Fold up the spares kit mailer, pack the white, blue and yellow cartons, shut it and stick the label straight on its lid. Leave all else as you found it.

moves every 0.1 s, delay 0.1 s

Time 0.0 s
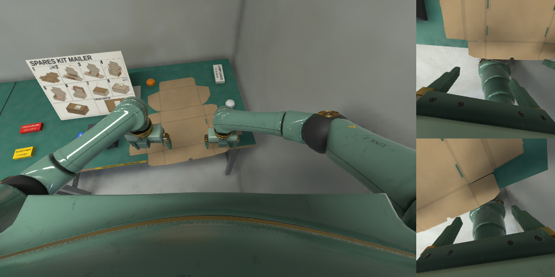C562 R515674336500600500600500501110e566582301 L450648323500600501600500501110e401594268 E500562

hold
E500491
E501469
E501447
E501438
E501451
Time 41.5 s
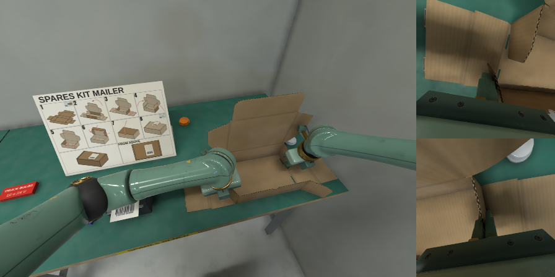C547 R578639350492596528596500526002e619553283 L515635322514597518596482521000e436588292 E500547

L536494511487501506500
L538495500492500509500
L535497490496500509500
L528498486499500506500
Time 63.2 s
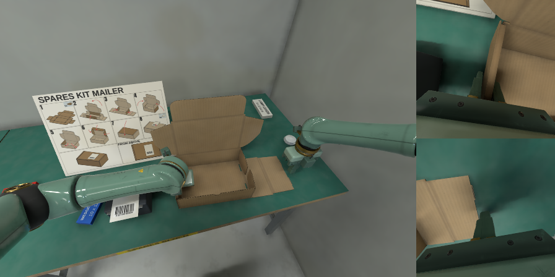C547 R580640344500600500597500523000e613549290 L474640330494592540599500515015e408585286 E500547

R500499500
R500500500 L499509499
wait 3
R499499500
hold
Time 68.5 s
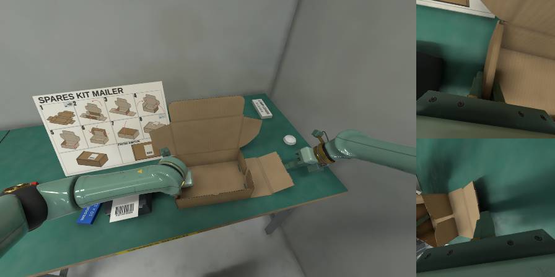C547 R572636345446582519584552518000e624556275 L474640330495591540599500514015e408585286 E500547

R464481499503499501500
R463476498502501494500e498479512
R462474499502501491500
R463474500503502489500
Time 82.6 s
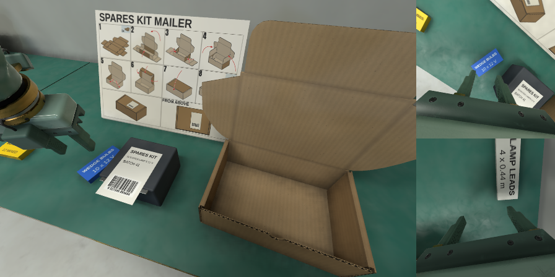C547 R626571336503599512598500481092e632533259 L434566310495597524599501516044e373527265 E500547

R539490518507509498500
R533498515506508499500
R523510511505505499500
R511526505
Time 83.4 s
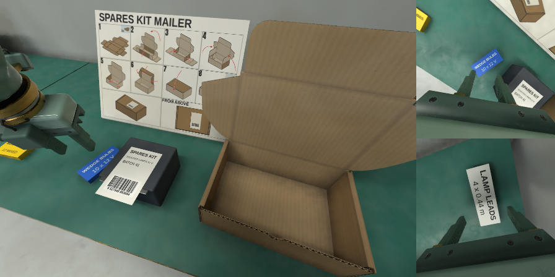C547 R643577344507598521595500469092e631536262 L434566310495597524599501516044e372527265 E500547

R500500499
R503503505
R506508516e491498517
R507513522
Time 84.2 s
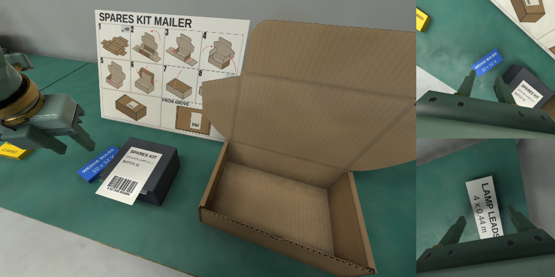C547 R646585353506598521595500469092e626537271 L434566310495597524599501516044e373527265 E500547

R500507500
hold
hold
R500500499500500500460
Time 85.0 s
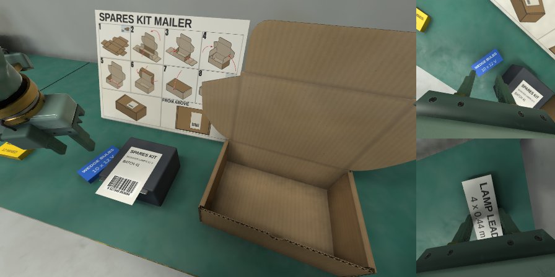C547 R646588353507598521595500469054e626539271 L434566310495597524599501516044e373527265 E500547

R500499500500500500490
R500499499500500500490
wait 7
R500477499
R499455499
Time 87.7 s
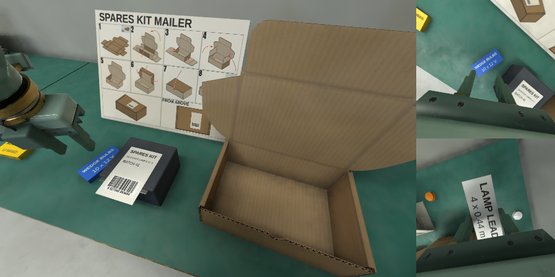C547 R606527326508597522595500469054e628512259 L434566310495597524599501516044e373527265 E500547

hold
R500500499500500500500
hold
hold
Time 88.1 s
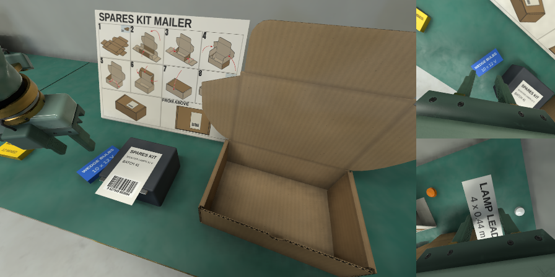C547 R603527325507598521595500469054e628511259 L434566310495597524599501516044e373527265 E500547

R500494499e500492496 L500495499e500493497
R500487498501500500500e499482493 L500487499e500484495
R499478496e497474491 L500479497501500500500e501477493
R499474496e496472492 L500475497e502475493
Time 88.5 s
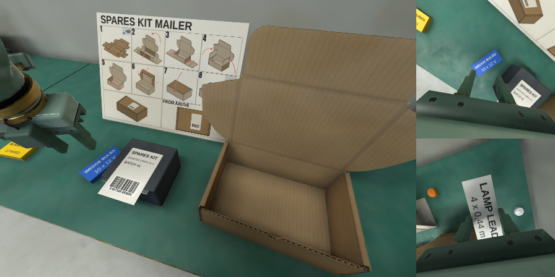C547 R603527326507597521595500469054e628510259 L434566311495597524599501516044e373527265 E500547

R500471499e494469494 L500472499e502473493
R500474499e495472495 L500474499e503475494
R500476499e496474495 L500476499e502476494
R500478500e497474495 L500478500e502476494
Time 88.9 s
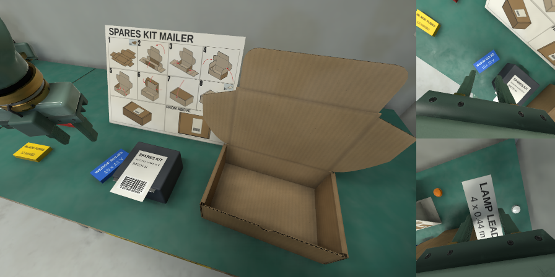C547 R603524330507597522595500469054e625507261 L434564315495597525599501516044e374525268 E500547

R500478500e496474495 L500478500e502475494
R500479499e496476496 L500479500e502477494
R500479500e496477496 L500480500e502478495
R500481500e496478497 L500481500e502479495
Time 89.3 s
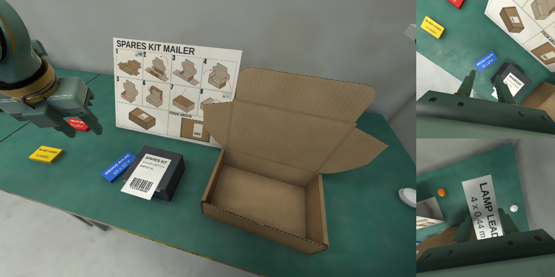C547 R603525335507597522595500469054e624505264 L434565321495597525599501516044e375524270 E500547

R500482500e496479498 L500481500e502480496
R500483500e497481498 L500483500e502481496
R500488501500500500500e498482499 L500488500e502483496
R499495501e499489500 L500495500499500500500e502489497
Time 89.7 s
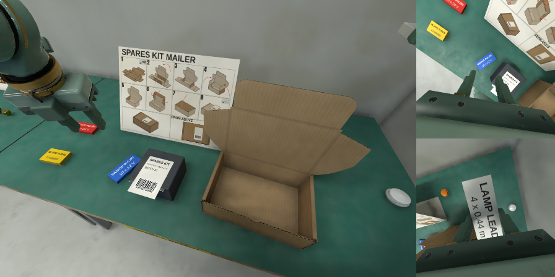C547 R603526340507597522595500469054e622505267 L434565325495597525599501516044e376523273 E500547

Re500496500
hold
hold
L500498499
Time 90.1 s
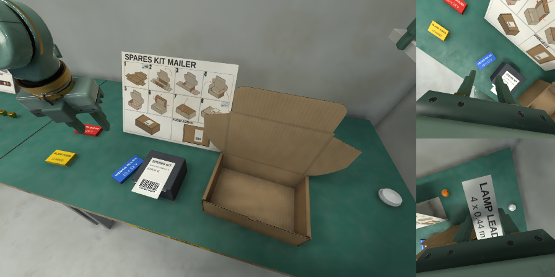C547 R603529342507597522595500469054e622506269 L434568327495597524599501516044e376525274 E500547

R500498499500500500500
B499503499
B497508497
B496515494
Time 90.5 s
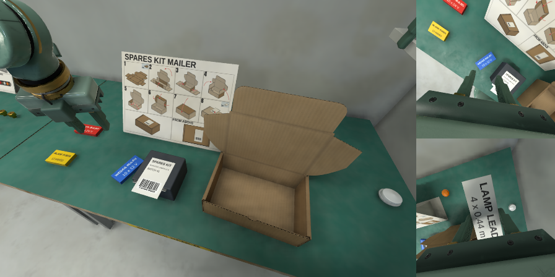C547 R603529342507597521595500469054e621506269 L434568327495597524599501516044e376525274 E500547

B494522491
R499498499 B492529489
B490535487
B489540484
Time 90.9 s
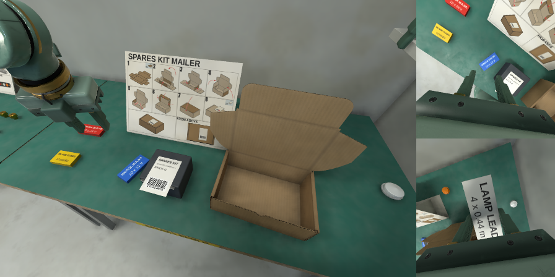C547 R603529342507597521595500469054e621506269 L434568327495597524599501516044e376524274 E500547

B488545482
B487549480
B486552479
B485555478
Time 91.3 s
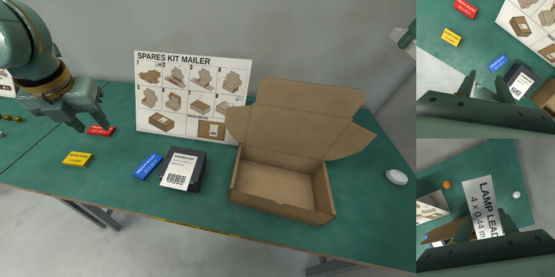C547 R603529342507597521595500469054e622506269 L434568327495597524599501516044e376524274 E500547

B484556478
B484557477
B485557477
B485556478
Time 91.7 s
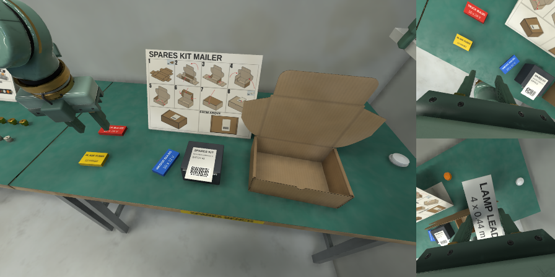C547 R603528342507597521595500469054e622506269 L434568327495597524599501516044e376525274 E500547

B485554479
B486551480
B487547481
B488543483
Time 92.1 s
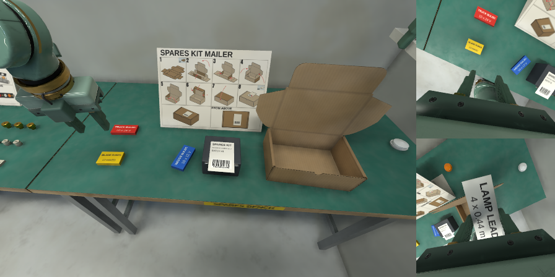C547 R603528342507597521595500469054e622506269 L434568327495597524599501516044e377525274 E500547

B490538485
B491532487
B493526490
B494519493
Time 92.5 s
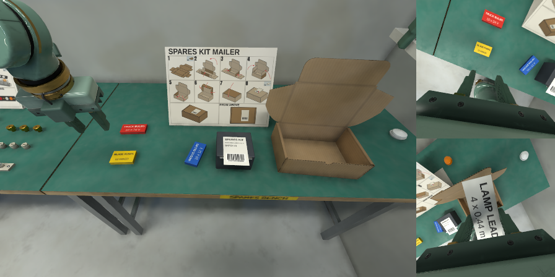C547 R603528342507597521595500469054e622506269 L434568327495597524599501516044e377525274 E500547

B496512495
B498506497
hold
hold
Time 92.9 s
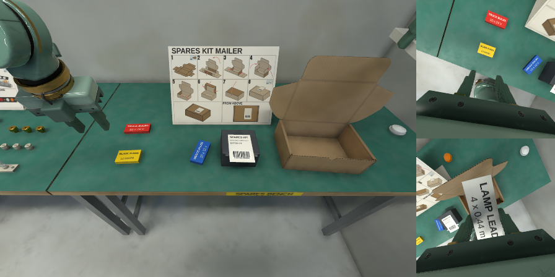C547 R603528342507597521595500469054e622506269 L434568327495597524599501516044e377525274 E500547

hold
hold
R499508500500492500500 L499506500500500500540
R499518501500485500500 L498513502500501500540
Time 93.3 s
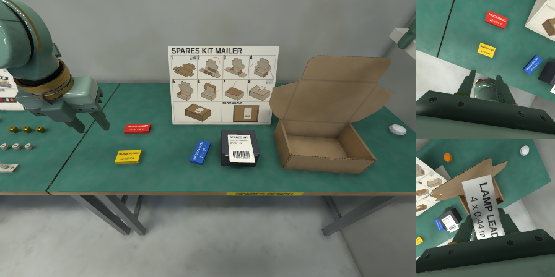C547 R603529342507597522595500470054e622506269 L434568327495597524599501516045e376525274 E500547

R499523502500481500500 L497516503500501500540
R498522502500481500500 L498515503501501500526
R498522501500481501500 L498515503501501500500
R498522501500481501500 L498516504500502500500
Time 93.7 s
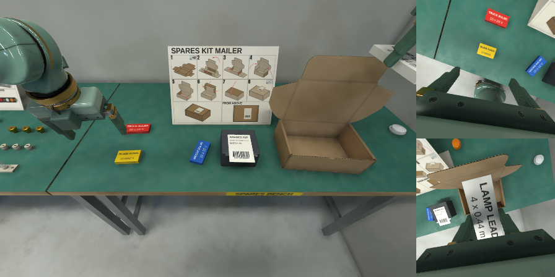C547 R602538343501597522600500496054e625512269 L433575328496597524599501514110e376528274 E500547

R498522501500481500500 L498516504500502500500
R498523502500481500500 L498515504
R498523501500481500500 L498515503501501499500
R498522501500481500500 L499515503501502499500
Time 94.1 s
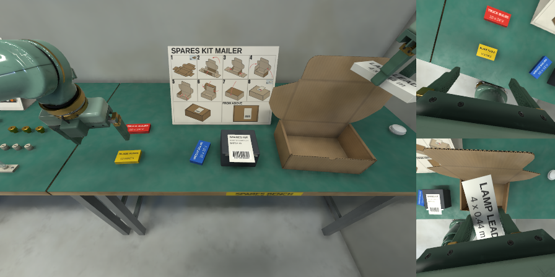C547 R602548344494597522597500524054e627519268 L432581330496597525599501512110e375531274 E500547

R498522501500481501500 L499515504
R498522502500482501500 L499515504500502500500
R498522502500482500500 L498515504
R498522502501481500500 L498515504501501500500
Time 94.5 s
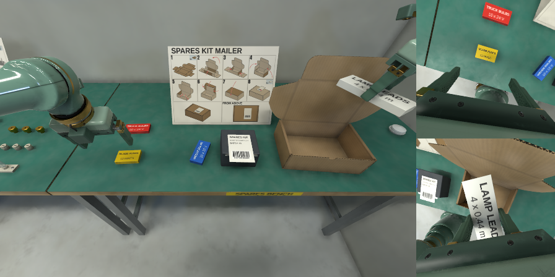C547 R601558345488597519587501550054e628525269 L432588332497597525600500509110e375535274 E500547

R498522501501481500500 L498515503501501500500
R498522501500481500500 L499515503500502500500
R498522501500481500500 L499515504500502500500
R498522502500481500500 L498516504
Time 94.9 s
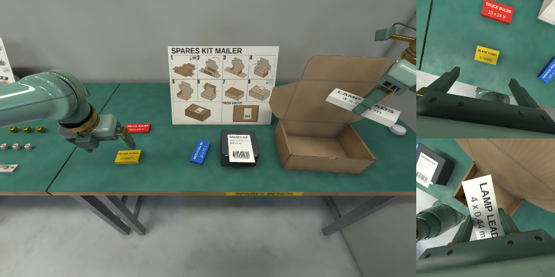C547 R600567346484597516570500572054e629529269 L431595334498597525600500507110e375538274 E500547

R498522502500481500500 L499515502501501500500
R498522502500481500500 L499514500
R498522501500481500500 L500513500
R498522501500482500500 L499513499
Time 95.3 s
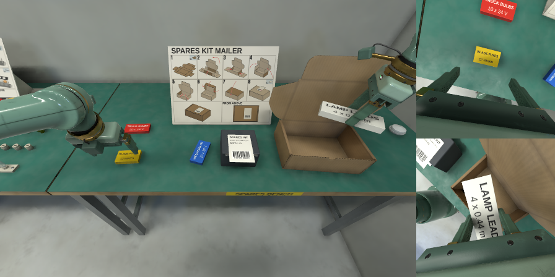C547 R599577347480597510547500588054e628534272 L431601335498597526600500506110e376541275 E500547

R498521502500482501500 L500513499
R498522502500481501500 L500513499
R498522501501481500500 L500513500
R498521501501483500500e496506506 L500512500
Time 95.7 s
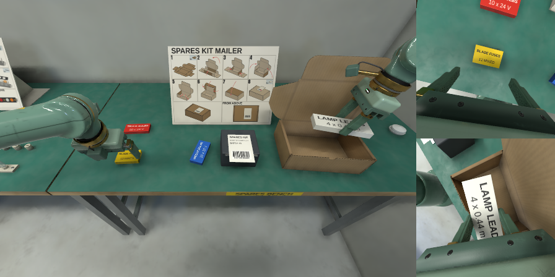C547 R598587348477597504521501598054e626538275 L431607335498597526600500506110e376544275 E500547

R499512500500489500500 L500507499
R500504500 L500502499
hold
hold
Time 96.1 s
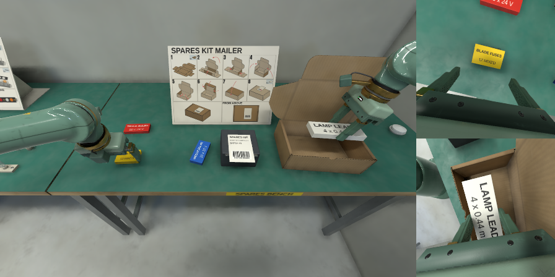C547 R598591348477597501508500600054e625540276 L431610335498597526600500506110e376545275 E500547

hold
hold
R503518498
R506536497
R510545496
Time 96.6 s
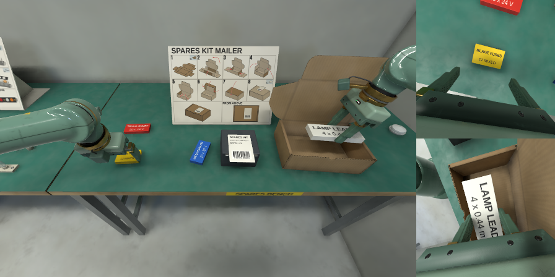C547 R599596348477597501508501600054e625541276 L431609335498596526600500506110e376545275 E500547

R513541495
R511536495
R508530496
R504525498
